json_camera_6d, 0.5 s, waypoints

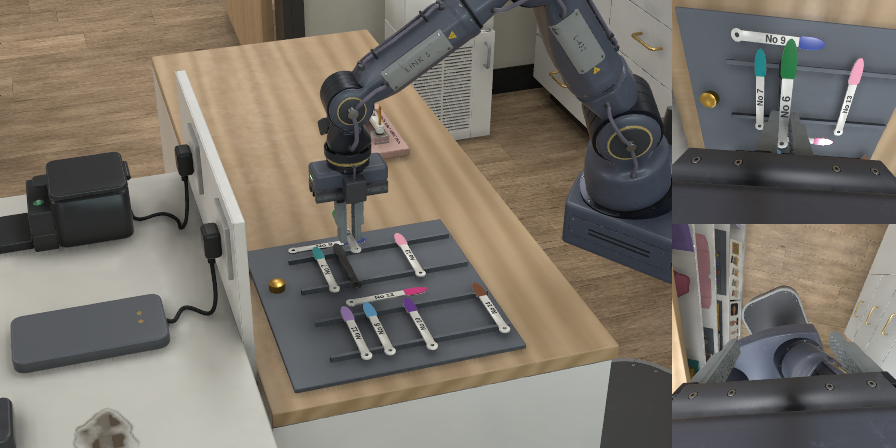R 550 -446 2060, 3 85 52, 86 -29 42, 110. L 21 13 1718, 2 85 52, 96 -16 21, 11. Base. Camera 1000, -2 -85 -53
{"right": {"position": [0.550, -0.446, 2.060], "rotation": [-0.509, -0.439, 0.740, 0.860, -0.285, 0.423], "gripper": 0.110}, "left": {"position": [0.021, 0.013, 1.718], "rotation": [-0.262, -0.500, 0.825, 0.965, -0.157, 0.211], "gripper": 0.011}, "base": [0.000, 0.000, 0.000]}

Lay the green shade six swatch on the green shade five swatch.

{"right": {"position": [0.550, -0.446, 2.060], "rotation": [-0.509, -0.439, 0.740, 0.860, -0.285, 0.423], "gripper": 0.110}, "left": {"position": [0.042, -0.109, 1.873], "rotation": [-0.262, -0.502, 0.824, 0.965, -0.160, 0.210], "gripper": 0.008}, "base": [0.000, 0.000, 0.000]}
